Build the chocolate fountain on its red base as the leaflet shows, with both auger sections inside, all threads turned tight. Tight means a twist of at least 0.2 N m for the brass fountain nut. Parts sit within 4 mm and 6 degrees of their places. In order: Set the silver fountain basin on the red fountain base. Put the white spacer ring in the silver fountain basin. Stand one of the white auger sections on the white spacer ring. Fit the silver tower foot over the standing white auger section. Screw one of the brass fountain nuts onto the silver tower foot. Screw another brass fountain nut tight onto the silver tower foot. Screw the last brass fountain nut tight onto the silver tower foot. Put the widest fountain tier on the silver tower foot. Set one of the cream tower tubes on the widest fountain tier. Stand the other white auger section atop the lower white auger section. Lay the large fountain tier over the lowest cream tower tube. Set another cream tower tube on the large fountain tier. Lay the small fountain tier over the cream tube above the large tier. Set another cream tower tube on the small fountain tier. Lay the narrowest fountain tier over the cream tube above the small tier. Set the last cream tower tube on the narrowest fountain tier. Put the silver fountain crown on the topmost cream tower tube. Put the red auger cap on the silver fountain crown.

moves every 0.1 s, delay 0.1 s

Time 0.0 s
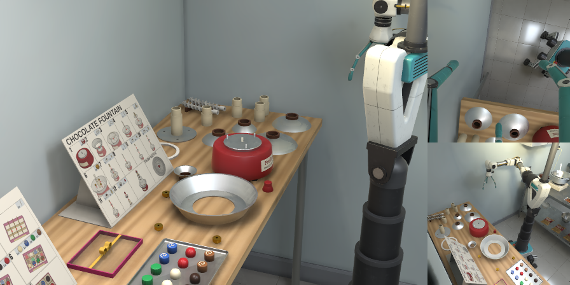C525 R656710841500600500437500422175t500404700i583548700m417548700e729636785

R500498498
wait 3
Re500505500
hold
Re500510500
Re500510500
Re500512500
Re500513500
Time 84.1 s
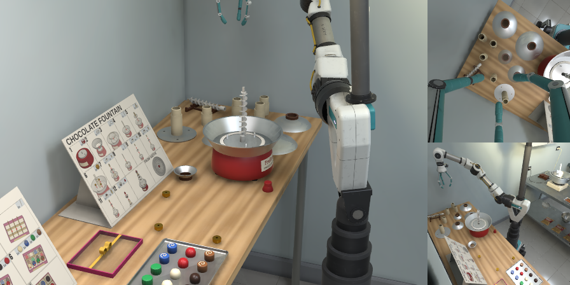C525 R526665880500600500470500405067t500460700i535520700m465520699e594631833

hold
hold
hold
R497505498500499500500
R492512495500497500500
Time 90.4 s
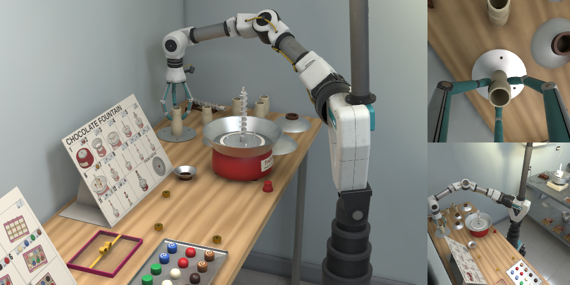C525 R469754856500600500520500402038t500476698i522513699m477513699e556659837

Rt500523493i468482487m532482487
Ri467482486m533481486
hold
Rm533481487
R501495498m532482487
R502492498i468482487
R502485498
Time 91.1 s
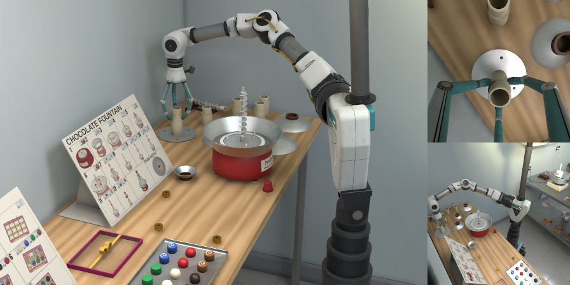C525 R469753856500600500520500402038t500477698i522513699m477513699e556659837

R502477498
R503467496
R506457493
R512451487
R518446480
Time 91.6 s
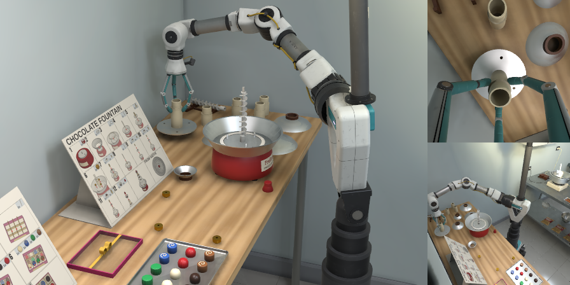C525 R470744856500600500520500402038t500477698i522513699m477513699e557656836

R524444472500499500500
R528443466
R531442462500498500500
R533442460
R534442460t500521493i468483487m532483487e530479498
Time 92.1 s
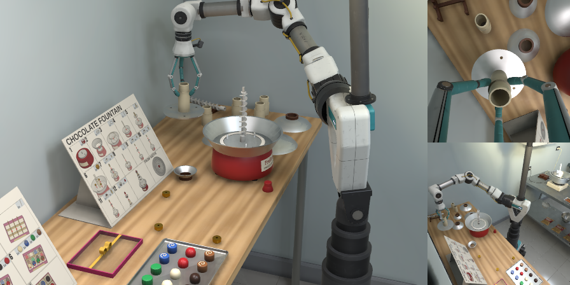C525 R479723845499600500521500402038t500477698i522513699m477513699e568645836

R534441459500499499500e529481497
R534441460500499499500e527481495
R534441459500498499500t500522493i467482486m534482486
R534442459
R534442459
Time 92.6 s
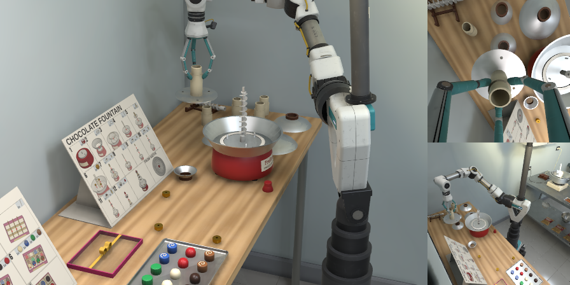C525 R491701830499600500523500403038t500477698i522513699m477513699e581636834

R534442459500499499500
R534442460
R535443459500498500500
R536447457
R538454454499498500500
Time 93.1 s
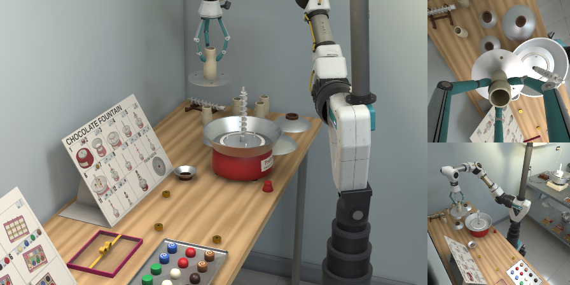C525 R504680814499600501525501403038t500477698i522513699m477513699e590627829

R540463451
R543475448500498499500
R546487445500498499500e525496497
R545497446
R542505450
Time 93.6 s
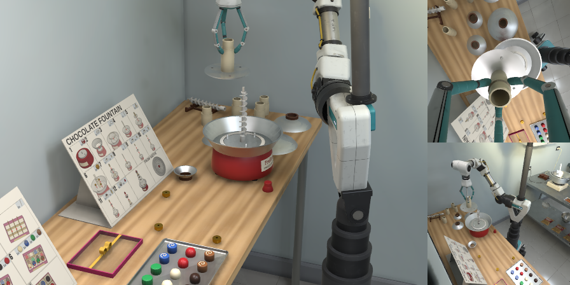C525 R520669796499600501527501404038t500477698i522513699m477513699e600621824

R535509459499499499500
R526509469i467481486m535483486
R517507480499499500500
hold
R505501494
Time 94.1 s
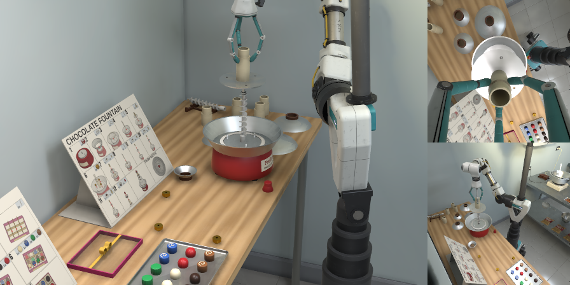C525 R531672782500600500528500404038t500477698i522513699m477514699e607621823

R503499497
hold
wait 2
R501499500
R501501502500499499500
R501506504499498499500
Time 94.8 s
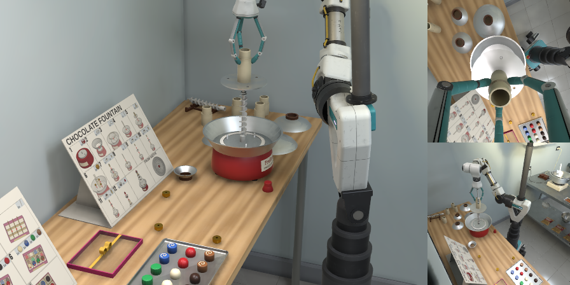C525 R531672782500600500528500404038t500477698i522513699m477514699e608621824

R500512505
R500519504499498499500
R501524502
R501529500
R502534500t500521494i466483486m534482486
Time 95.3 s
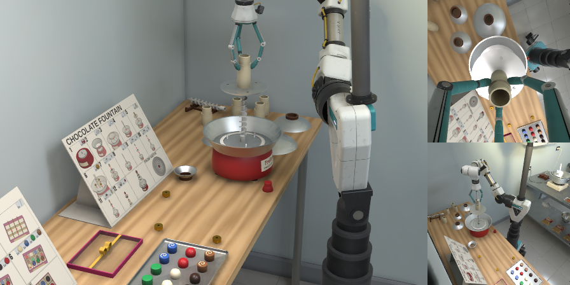C525 R531679784501600499531498405038t500477698i522513699m477514699e607624827

R501538499
R501542499
R501546499
R502549498e494523520
R502551498e493524520
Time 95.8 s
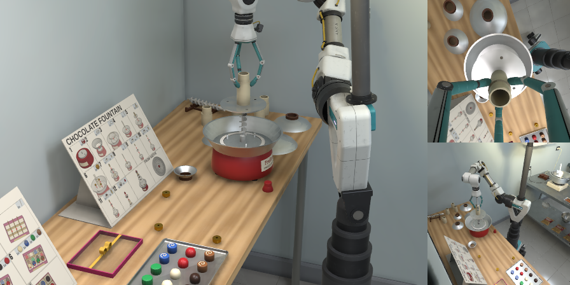C525 R531695784502600499531498405038t500477698i522513699m477514699e606628831

R502551498e492523519
R501550499e492521516
R501547499e492519515
R502538498e493516512
R502528498e495512509
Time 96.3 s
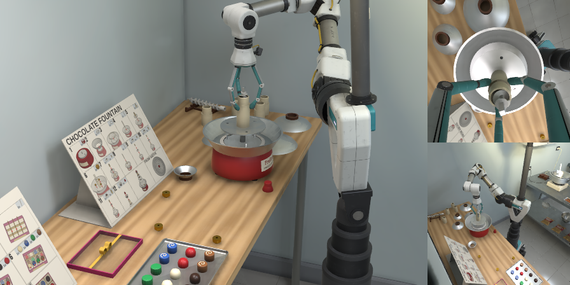C525 R531715784502600499531498405038t500477698i522513699m477514699e602635837

R501516498e498509507
Re500506505
hold
hold
hold
hold
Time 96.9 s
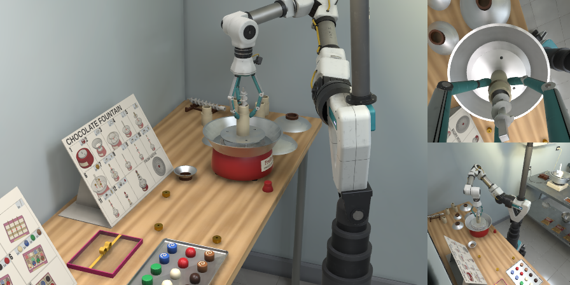C525 R531721784501600499531498405038t500477698i522513699m477514699e600638838

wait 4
R500500499t500520494i467482486m535484485
R501502499500499501500
R501504499
R501505499
R501505499500499500500t500521494i465482485m535482485
R501504499
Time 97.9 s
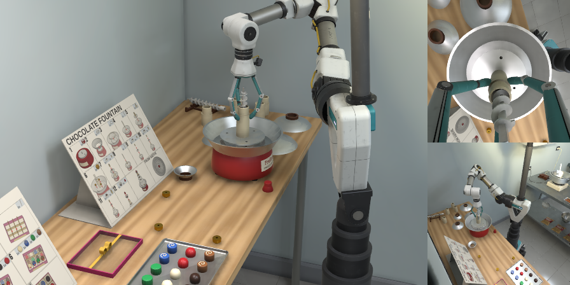C525 R531723784501600498532498405038t500477698i522513699m477514699e600639839

hold
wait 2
R501501499500501501500
hold
R501501498500500502500
R501501498500498501500
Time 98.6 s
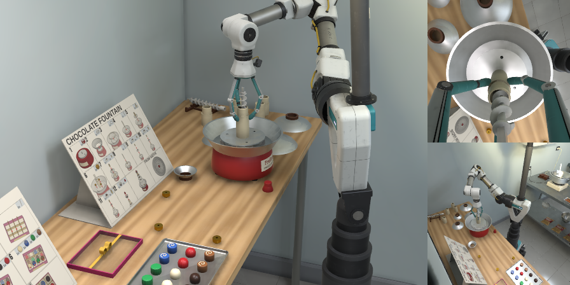C525 R531723784500600498532498405038t500476698i522512699m477513699e600639839

R501500497
R501500497500497501500t500523493i465484486m536482485
R502500497
R503500497
R504500498500500500500
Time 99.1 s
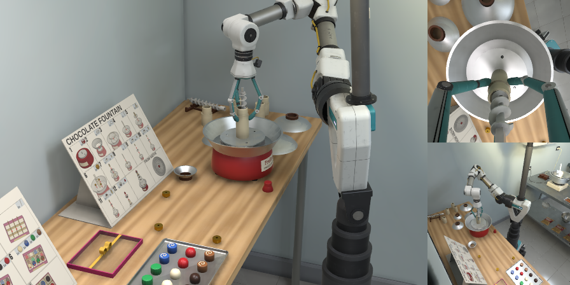C525 R531724783500600498534499406038t500477698i521513699m476513699e600639839

R504500499500502500500
R503500500500503500500t500521494i467482487m537483485
R503500501500504500500
R502499501500505500500
R501498501500505500500
